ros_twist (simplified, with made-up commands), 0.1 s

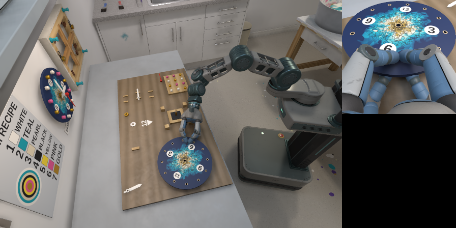R 662 408 51, 2 89 -45, 71 -33 -63, 16, tips 0 -12 155, 13 0 157, 0 23 155, -23 0 155. Base. Camera 599 878 839, 18 -61 -77, -98 -21 -6

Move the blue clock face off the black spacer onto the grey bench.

twist: {linear: {x: -0.003, y: -0.006, z: 0.044}, angular: {x: 0.62, y: -0.02, z: -0.01}}
gripper: {position: 0.000}
thumb: {thumb_x: 0.000, thumb_y: -0.010, thumb_z: 0.009}
index: {index_x: 0.000, index_y: 0.000, index_z: 0.000}
middle: {middle_x: 0.000, middle_y: 0.008, middle_z: 0.020}
ring: {ring_x: -0.007, ring_y: 0.000, ring_z: 0.014}
cmd_vel: {linear: {x: 0.000, y: 0.000}, angular: {z: 0.00}}
